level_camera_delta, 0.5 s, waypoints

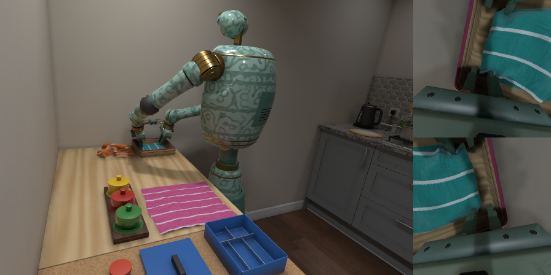R -246 508 1521, -35 91 22, -41 -36 84, 24. L -360 510 1455, 2 91 41, 48 35 -80, 24. Base. Camera 537, 3 28 96, 99 -10 0

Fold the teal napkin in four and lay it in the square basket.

R501489500501499501500 L500490499499501500500 B500500500
